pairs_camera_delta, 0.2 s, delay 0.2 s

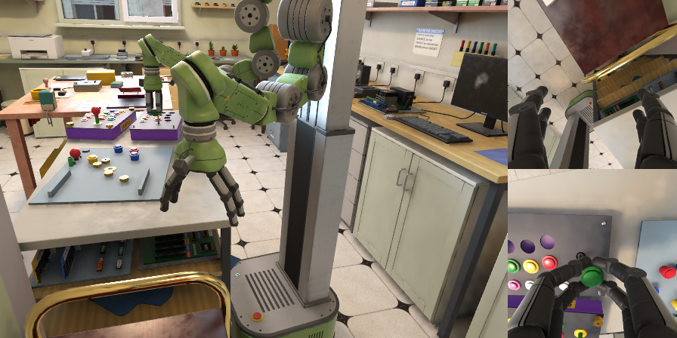R -404 -234 1410, -3 91 40, 13 41 -90, 0, tips 19 -9 144, 18 8 144, -18 9 145, -18 -9 144. L -103 78 685, -3 91 41, -95 -16 27, 126, tips 18 74 147, 18 -74 147, -18 -74 147, -18 74 147. Base. Camera 494, 3 -91 -41

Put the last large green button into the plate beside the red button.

R: position x=+23 y=-18 z=+90 rotation rx=+0.5 ry=+0.0 rz=+0.0 grip=-1 thumb thumb_x=+0 thumb_y=+4 thumb_z=-2 index index_x=+0 index_y=-6 index_z=-3 middle middle_x=+0 middle_y=-7 middle_z=-3 ring ring_x=+0 ring_y=+7 ring_z=-3 | L: position x=+0 y=+0 z=+0 | base forward=+0 left=+0 turn_left=+0.0
